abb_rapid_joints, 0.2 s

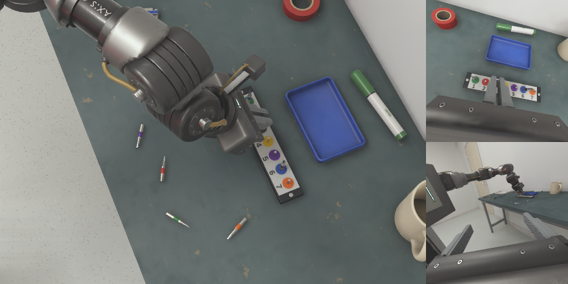R joints 48 36 -32 102 -64 37 -129, 481 -91 148, -20 98 -7, 98 20 2, 110. L joints 95 63 -97 87 -72 -33 -25, 604 605 50, 44 44 -78, 71 -70 0, 6. Torso joints 597. Camera 655 186 1012, -10 34 -93, 93 37 3
T_ROB_R: MoveAbsJ [47.6,36.0,-31.9,101.5,-63.7,36.7,-129.1], vmax, fine, tool0;
T_ROB_R: g_MoveTo 110.0;
T_ROB_L: MoveAbsJ [95.0,63.1,-96.8,87.1,-72.4,-33.3,-25.3], vmax, fine, tool0;
T_ROB_L: g_MoveTo 5.6;
Set_torso [597.0];

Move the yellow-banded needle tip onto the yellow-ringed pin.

T_ROB_L: MoveAbsJ [95.9,62.1,-96.4,86.5,-74.0,-33.0,-24.7], vmax, fine, tool0;
T_ROB_L: g_MoveTo 0.2;
